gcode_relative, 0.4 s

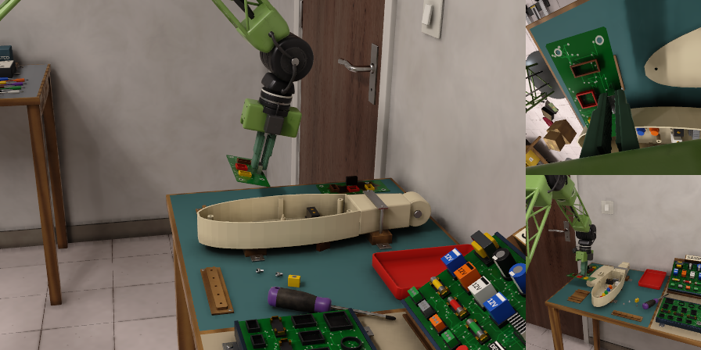R 836 104 896, -23 0 -97, 97 -1 -23, 7. Base. Camera 583 -1248 1414, 18 92 -36, 98 -19 0

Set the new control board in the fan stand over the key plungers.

G91 G1 X-3.7 Y-28.2 Z10.3 A2.1 B-2.8 C20.0 S0.0
